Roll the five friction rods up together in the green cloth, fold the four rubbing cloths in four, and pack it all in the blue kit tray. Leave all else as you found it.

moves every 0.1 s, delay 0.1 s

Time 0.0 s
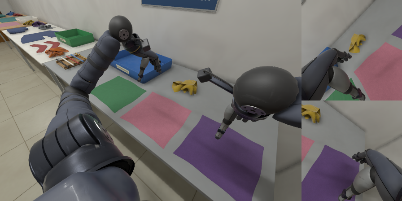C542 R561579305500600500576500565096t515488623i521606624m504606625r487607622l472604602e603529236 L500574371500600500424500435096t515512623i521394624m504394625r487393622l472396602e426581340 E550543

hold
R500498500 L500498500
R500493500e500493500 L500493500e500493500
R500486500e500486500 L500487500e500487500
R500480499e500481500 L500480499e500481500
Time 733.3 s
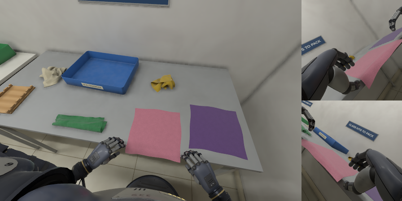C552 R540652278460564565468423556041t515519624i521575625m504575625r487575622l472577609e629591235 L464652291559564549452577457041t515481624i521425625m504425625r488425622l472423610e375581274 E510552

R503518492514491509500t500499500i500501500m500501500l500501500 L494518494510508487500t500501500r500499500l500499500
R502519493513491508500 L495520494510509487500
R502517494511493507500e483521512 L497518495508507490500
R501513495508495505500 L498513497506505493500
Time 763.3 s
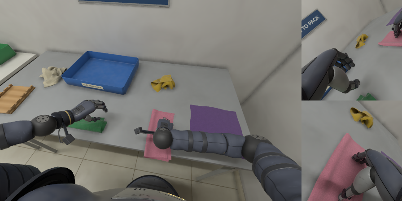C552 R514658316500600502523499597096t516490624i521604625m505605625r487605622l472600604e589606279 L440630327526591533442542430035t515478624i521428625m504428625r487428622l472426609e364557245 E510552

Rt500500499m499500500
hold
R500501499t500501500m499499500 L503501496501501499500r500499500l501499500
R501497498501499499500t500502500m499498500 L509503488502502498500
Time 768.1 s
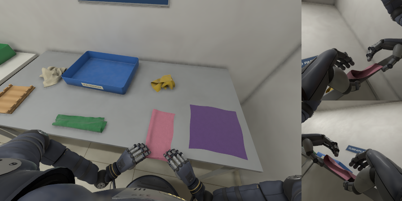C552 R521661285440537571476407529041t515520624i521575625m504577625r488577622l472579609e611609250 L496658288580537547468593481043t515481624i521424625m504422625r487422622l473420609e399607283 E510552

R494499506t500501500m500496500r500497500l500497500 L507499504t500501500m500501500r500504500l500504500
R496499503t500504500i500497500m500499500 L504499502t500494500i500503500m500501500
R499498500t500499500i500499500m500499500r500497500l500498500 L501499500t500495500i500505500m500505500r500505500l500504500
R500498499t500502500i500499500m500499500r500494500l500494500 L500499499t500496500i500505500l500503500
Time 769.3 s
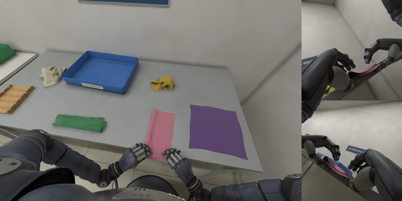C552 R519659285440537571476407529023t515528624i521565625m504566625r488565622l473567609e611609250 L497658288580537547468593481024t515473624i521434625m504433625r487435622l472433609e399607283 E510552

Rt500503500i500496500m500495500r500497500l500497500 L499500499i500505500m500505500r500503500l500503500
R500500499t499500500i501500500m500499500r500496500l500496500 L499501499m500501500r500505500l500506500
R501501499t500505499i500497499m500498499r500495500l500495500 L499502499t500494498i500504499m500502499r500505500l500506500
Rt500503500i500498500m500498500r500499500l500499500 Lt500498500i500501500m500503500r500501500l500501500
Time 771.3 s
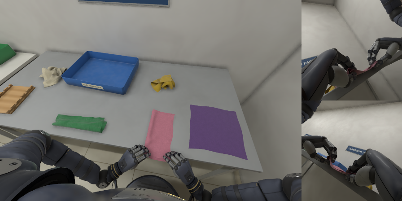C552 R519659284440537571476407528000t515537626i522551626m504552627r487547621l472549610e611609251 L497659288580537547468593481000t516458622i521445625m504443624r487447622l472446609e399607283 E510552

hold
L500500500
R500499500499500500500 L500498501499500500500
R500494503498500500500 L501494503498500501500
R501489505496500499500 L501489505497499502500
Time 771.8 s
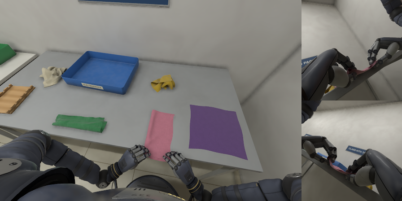C552 R519658285440538570476408529000t515537626i522551626m504552627r487547621l472549610e612608251 L497658288580538546468593480000t516458622i521444625m505443624r487448621l472446609e398606283 E510552

R501483508494501499500 L501484508495499503500
R502480510493502499500 L502481511493499503500
R502480512491502499500 L502480512492498504500
R502481513489502499500 L503481514491498505500
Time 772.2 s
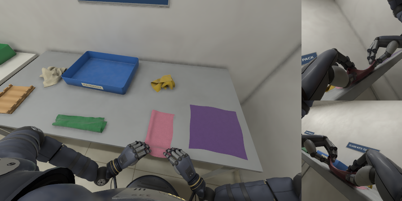C552 R520651288442546568475411538000t516537626i522551626m504551627r487547621l472549610e618602251 L497651292578545544464589472000t516458622i521444625m505443624r487448621l472446609e393600285 E510552

R502482515489502499500 L503482515490498505500
R503483516488502499500 L503483516489498506500
R503485516487502498500 L503484516489498506500
R502486516487502498500 L503486516489498506500e493483507
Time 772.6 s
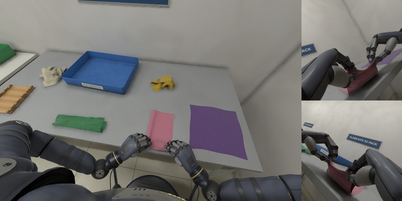C552 R521644294445558560475420554000t516537626i522551626m504551627r487547621l472549610e623594251 L498644298572558538458580457000t516458622i521445625m505443624r487448621l472446609e388592286 E510552

R502488516488502498500e507485507 L503488516488497506500
R503489516488503498500t501522492e507484508 L503490517488497506500
R503490516487503498500e506484508 L503490517489498506500
R503490516487502499500e503484510 L503490517489498506500
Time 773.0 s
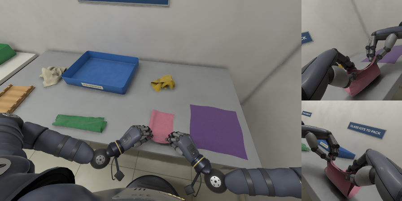C552 R522640301449570549474433569000t516537626i522551626m504551627r487547621l472549610e626588254 L499640305565570529453567442000t516458622i521444625m505443624r487448621l472446609e386585289 E510552

R503491517487502499500 L503491516488498506500
R503492517487502498500 L504492517488498506500
R502493517487503498500 L504493517489497506500
R503494517487503498500 L503494517489497506500
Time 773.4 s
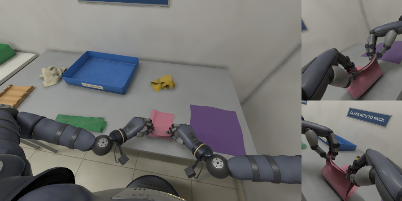C552 R523636308452580536475448582000t516538625i522551626m504551627r487547621l472549610e627580260 L501636312558580518450552431000t516458622i521445625m505443624r487448621l472446609e387579295 E510552

R503495517487502498500 L503495517488498506500
R503496517487502498500 L503497517488498507500
R503499517487502498500 L503499517488498507500
R503501517487503498500 L503501518488497507500e514476521
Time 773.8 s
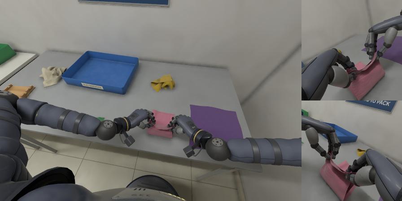C552 R525635315455587521477466591000t516538625i522551626m504552627r487547621l472549610e626572268 L502635319549587505448534422000t516458622i521445625m505443624r487448621l472446609e391571303 E510552

R503502517487503498500 L503502518488497506500e517475521
R503504518486502498500 L503503518488498506500e518476519
R503505518486502498500 L503505518488498507500e519477518
R503506518487502498500 L503506518489497507500e523477518
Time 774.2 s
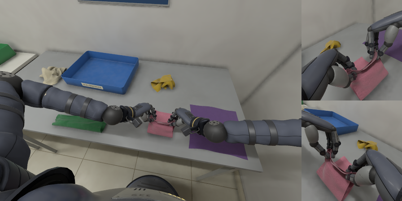C552 R526636322458590505479485597000t516538625i522551626m504552627r487547621l472549610e621561277 L503636326542590491449515415000t516458622i521445625m505443624r487448621l472446609e399560311 E510552

R503507517487502497500 L504508518489497506500e525476518
R503508518487503497500 L504509519488498506500e528475518
R504509519487503498500 L503509520488498507500
R504509520487502498500 L503509520489498507500e531477514
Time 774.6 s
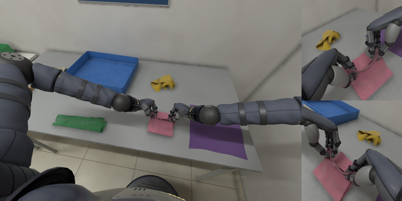C552 R527640329461591488483505598000t516538625i522551626m504552627r487547621l472549610e613551287 L504640334534591476452495413000t516458622i521445624m505443624r487448621l472446609e411550319 E510552

R504510519488502498500e472478521 L503510519489498506500e531483512
R503511518489502498500e473485519 L503512518490498505500e533483510
R503512515490502499500e471487518 L503511517492498505500m500503499e536483509
R503510515492502499500e469486517 L503510515493498504500e534485507
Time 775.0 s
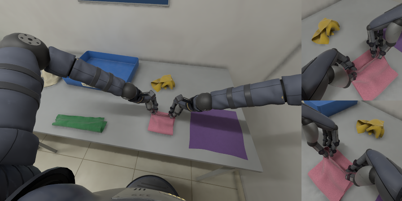C552 R528644337463589473485523596000t516538625i522552626m504552627r487547621l472549610e600542295 L506644341527589463455477414000t516458622i521445624m505444624r487448621l472446609e426542323 E510552

R502509512494502499500e477494512 L502509512494498503500e523496505
R501506509496501499500e490504506 L502506510496498502500
R500504504497501499500e497505502 L501504504497499502500
Re499503501 L500501501
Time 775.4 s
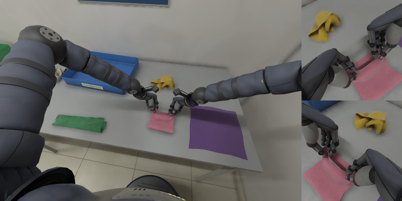C552 R529648341463587467488531594000t516538625i522552626m504552627r487547621l472549610e594542298 L507648346524587457458469415000t515458622i521445624m505445624r487448621l472446609e431543325 E510552

Re500500500
Re500500500
Re500500500
R500500500e498499501
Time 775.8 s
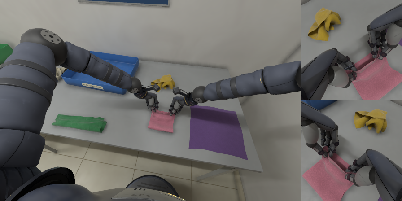C552 R529648341463587466488531594000t516538625i522552626m504552627r487547621l472549610e594542299 L506648346524587456459468415000t515458622i521445624m505445624r487448621l472446609e431543325 E510552

Re500500500
Re500500500
R500501500 L500500500
R500502502499500500500 L501502501499500500500
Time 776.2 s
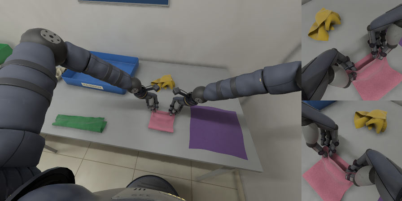C552 R529648341463587467488531594000t516538625i522552626m504552627r487547621l472549610e594542299 L506648346524587456458468415000t515458622i521445624m505445624r487448621l472446609e431544325 E510552

R501504503498500500500 L501504503e494514500
R502506505497500500500e508517497 L501506505498500501500e493516500
R502507506497500499500e508519497 L501507506498500501500e496517500
R502508505497500499500e505518498 L501507506498500501500e497516500
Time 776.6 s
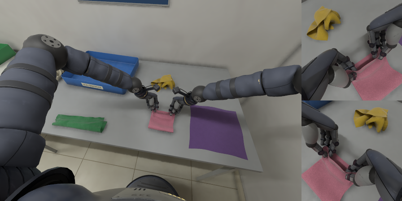C552 R530650343463586464488534593000t516538625i522552626m504552627r487547621l472549610e596549298 L507650348523586454459466416000t515458622i521445624m505445624r487448621l472446609e429550325 E510552

R502507505498501500500e502510500 L501506505498499501500e498515500
R501505504498501500500e503513498 L500504504498499501500e497513499
Re505513497 L500503502
R501502500
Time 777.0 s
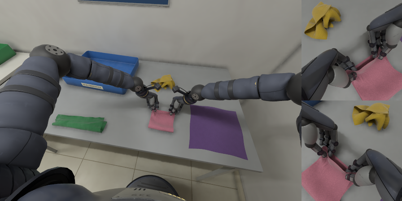C552 R530653345464585461489538592000t516538625i522552626m504552627r487547621l472549610e598555297 L507652350522585452460463416000t515458622i521445624m505445624r487448621l472446609e428555324 E510552

hold
hold
hold
Rt501520492i498487495 Lt501492497i499507498
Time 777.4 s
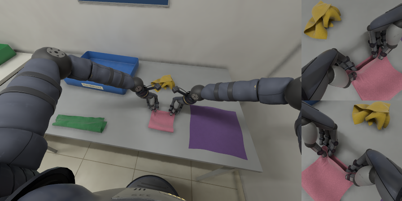C552 R530653345463585461489538592000t516538625i522552626m504552627r487547621l472549610e598555297 L507653350522585452460463416000t515458622i521445624m505445624r487448621l472446609e428556325 E510552

R500499500t500514495i498492497m500496497r500503501l500503500 L499499500t501493498e496504499
R501499501t499504498i499503500m500502498r500508501l500507500 Lt501494498i499506498e496505499
Rt499499499i499508501m500505499r500508500l500507500 Lt501495498i500505498r500501500l501501500
Ri500510501m500505499r500507500l500506500 Lt501497499i500504499m500500501
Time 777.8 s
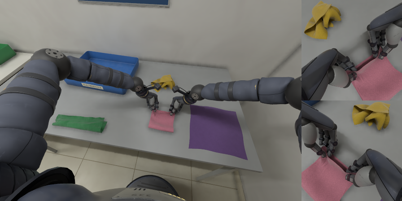C552 R530653345463585461489538592001t515537625i521552626m504554626r487554622l472555609e598555297 L507653350522585452460463416000t515459622i521445625m505446624r487448621l472446609e427557324 E510552

R500500499i500511500l500505500 Lt501498500m500499501
Ri501507500m500501500 L500500500
Ri500502499 Lt500499500i499503499l500501500
Rt500497500i500500499m500502500r500503500l500503500e503504498 Li499502499
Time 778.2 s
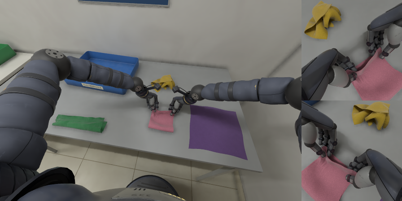C552 R530653345464585461489538592007t515537624i521561627m504557625r487557622l472560609e598555297 L507653350522585452460463416000t515459623i521445625m505445625r487449621l473447609e427557324 E510552

Ri500499499 L500499501t500502500i500500499m499499500r500497500l499497500
R501500500m500502500 Lt500505501i500497500m499497500r500493500l499493500
R500499501e503505498 Lt500506502i500495501m500496501r500491500l500493500
Re503505498 Lt500505501l500494500
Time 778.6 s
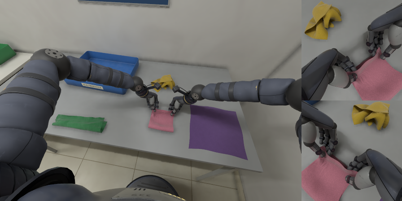C552 R531652345463585461489538592011t515534624i521560626m504560625r487560622l472562609e599557296 L507652350522585452460463416006t515464624i521443625m504442625r487443621l472442609e427556324 E510552

hold
Rt500497500i500503500m500503500r500503500l500503500 Lt500504500i500496500m500496500r500497500l500495500
L499500500i500497500
R501500500t500498500
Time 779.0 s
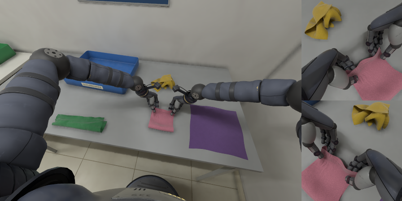C552 R531652345464585461489538592015t515532624i521562626m504562625r487562622l472564609e600557296 L507652350522585452460463416015t515468624i521438626m504438625r487438621l472436609e427556324 E510552

hold
Rt500497500i500503500m500503500r500503500l500503500 Lt500503500i500497500m500497500r500497500l500497500
R500499500 L500499500
hold
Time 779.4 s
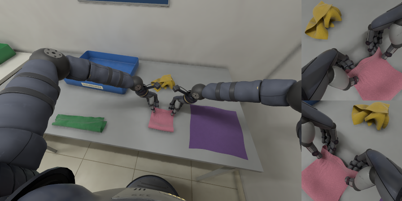C552 R531652345464585461489538592021t515529624i521565626m504565625r487565622l472567609e600557296 L507651350522585452460463416021t514471625i521436626m504435625r487435621l472433609e427556324 E510552

hold
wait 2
R504498505 L498499506
R508497509 L496497512i500499500r500499500l500499500
R513494510501500499500 L493494514501500500500
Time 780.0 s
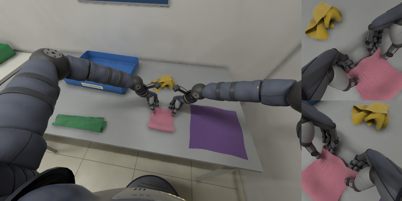C552 R532651347463585461489538592022t515528624i521565626m504565625r487566622l472568609e600557296 L506651352522585452460463416022t514472625i521435626m504434625r487435621l472432609e426557324 E510552

R516491508503500498500t500499500i500501500m500501500r500501500l501501500 L490491513504500501500t501503500i500497500m500497500r500497500l500497500
R518487503507501496500 L486488508508499503500
R519486495509501493500t500498500i500502500m500502500r500502500l500502500e514481491 L484487501510499503500t500503500i500497500m500497500r500497500l500497500e485482497
R518484491510501493500e518486487 L485485497511499503500t500503500i500497500m500497500r500497500l500497500e480487494
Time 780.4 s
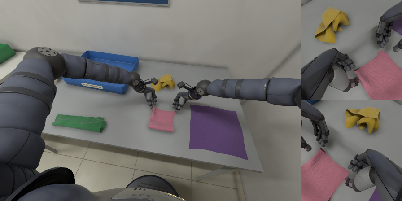C552 R539647349467589467492532595024t515527624i521566626m504566625r487567622l473569609e605552292 L501647356520589459462468413027t515474625i521432626m504432625r487432621l472429609e422552323 E510552

R516484489509502493500t500498500i500502500m500502500r500502500l500502500e520491484 L485486494511499503500t500503500i500497500m500497500r500497500l500497500e478494493
R514485488509502493500e519493484 L486486492511499503500t500503500i500497500m500497500r501497500l500497500e476499491
R513485487509501494500t500498500l500502500 L487487490510499503500t500503500i500497500m500497500r501497500l500497500e476503490
R512485484508501495500m500501500r500501500 L488487488509499503500t500503500e478503490
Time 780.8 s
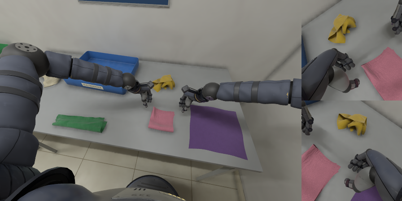C552 R546641345476595481497518598028t515525624i521568626m504568625r487569622l473571609e614549285 L495642355517595474464481408034t515478624i521428626m504428625r488428621l472426609e411551319 E510552

R510485484507501495500 L489487486508499503500t500503500i500498500m500498500r500498500l500498500e482501491
R507489487505500496500 L492490488506499502500e486498493
R504494491503500498500 L496494492504499501500
R502497496 L498498496
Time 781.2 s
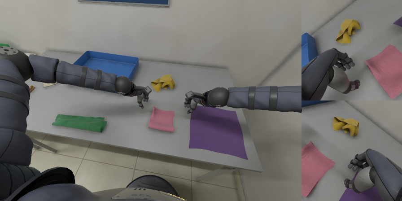C552 R551636340482598491499509600029t514524624i521569626m504569625r487570622l472572609e619548280 L491637350514598485466490406040t515481624i521426626m504426625r488425621l472423609e405551316 E510552

hold
hold
hold
R502502497500501499500t501498500i500502500m500502500r500502500l500502500 L502501498501500500500t500501500i500499500m500499500r500499500l501499500
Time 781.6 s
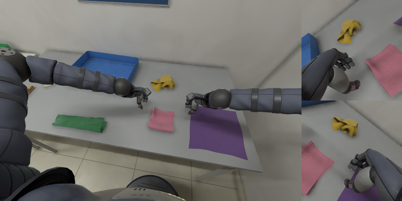C552 R551635339482598491499509600029t514524624i521569626m504569626r487570622l472572609e620548279 L490637349514598486467491406040t515481624i521426626m504426625r488425621l472423609e405551315 E510552

R505503494501501498500t501497500i500504500m500504500r500503500l500503500 L505502497502499501500t500502500i500498500m500498500r500497500l501497500
R507505492501502497500t500496500i500505500m500504500r500504500l500504500 L508503495502498502500l500498500
R509506490501503497500t500497500 L509503493502498502500t500503500i500497500m500497500r500497500l500497500
R509507490501503497500t500495500i500505500m500504500r500505500l500505500 L509504493502498502500
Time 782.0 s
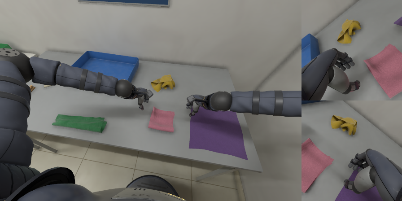C552 R553637337485599493502507600037t515521624i521573626m504573626r487573622l472575609e621550277 L492638348512599488469493405044t515482624i521424626m504424626r488423621l473421609e408553317 E510552

R508507490502502497500t500497500i500503500r500503500l500503500 L509504494502498502500t500503500i500497500m500497500r500497500l500497500
R508507490502502497500t500494500i500505500m500506500r500506500l500506500 L509505494502498502500
R507508490501503497500t500497500i500502500m500503500r500503500l500503500 L509506494503498502500t501503500i500497500m500497500r500497500l500497500
R508509491501503497500t500493500i500506500m500506500r500506500l500505500 L510507494503498502500
